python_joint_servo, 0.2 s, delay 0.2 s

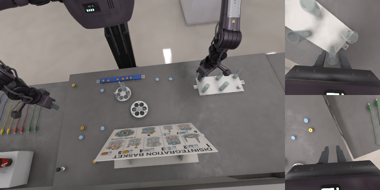R joints 109 68 -123 110 -73 1 -24, 421 -337 157, 0 0 -100, -44 -90 0, 23. L joints 96 87 -126 102 -60 -6 -51, 344 464 57, 0 0 -100, 44 -90 0, 40. Torso joints 815. Base. Camera 716 123 790, -40 -2 -92, 14 99 -9
right.servo_j([1.897, 1.186, -2.153, 1.922, -1.266, 0.019, -0.411])
right.gripper.move(0.023)
left.servo_j([1.668, 1.520, -2.206, 1.786, -1.042, -0.103, -0.883])
left.gripper.move(0.040)
torso.move(0.815)
base.move(0.000, 0.000, 0.000)

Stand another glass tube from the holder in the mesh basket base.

left.servo_j([1.662, 1.523, -2.209, 1.788, -1.027, -0.111, -0.884])
left.gripper.move(0.021)
